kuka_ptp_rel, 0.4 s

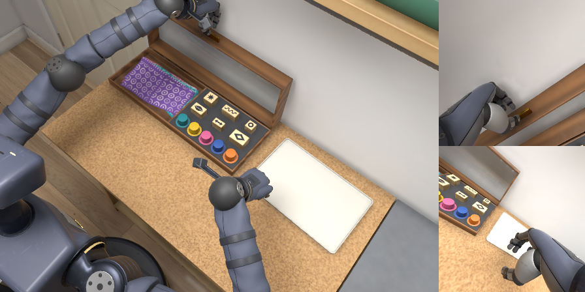R joints 113 82 -88 129 -103 86 -123, 442 -337 142, 0 0 -100, 98 -18 0, 37, tips 15 20 125, 24 73 125, 6 73 126, -10 40 66, -21 39 59. L joints 110 -5 -84 25 74 -66 27, 775 14 271, 21 -2 -98, -97 9 -21, 5, tips 15 -32 124, 16 -61 126, 6 -44 75, -10 -40 66, -21 -39 59. Torso joints 517. Base. Camera 55 -492 1081, 43 27 -86, 57 -82 2

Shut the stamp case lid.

R: PTP_REL {A1 0.06, A2 -0.05, A3 0.08, A4 -0.01, A5 0.09, A6 0.10, A7 0.03}
L: PTP_REL {A1 -1.07, A2 2.16, A3 -0.52, A4 4.75, A5 -1.22, A6 0.21, A7 2.93}
L: GRIP(5.1)
